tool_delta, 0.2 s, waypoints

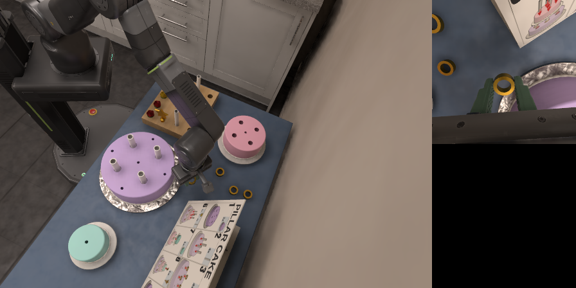R 5 790 291, 0 100 0, -81 0 -58, 29. Base. Camera 869, 9 88 47, 99 -11 0

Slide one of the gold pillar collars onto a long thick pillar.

R481522455500500500491 B500500500
